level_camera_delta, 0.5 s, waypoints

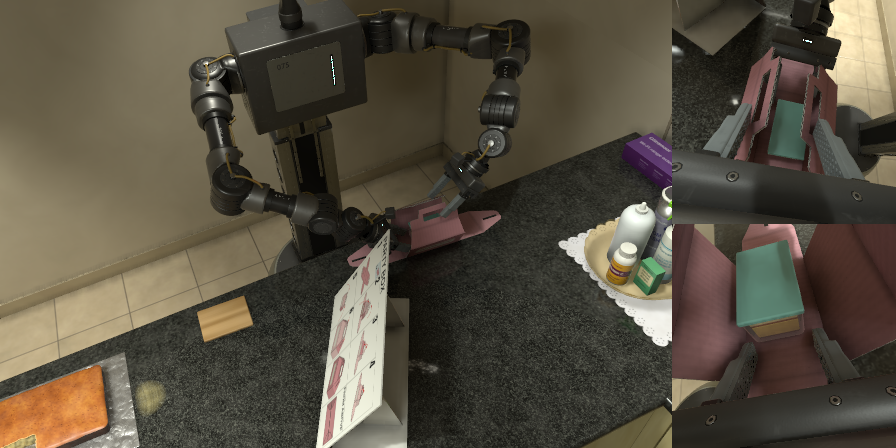R 73 1200 1068, 73 63 24, 31 0 -95, 60. L 159 1074 1076, -67 71 -22, -32 0 95, 67. Camera 1217, -7 72 69, 99 10 0

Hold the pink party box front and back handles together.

R499505500500500501500 L494501516500501500493
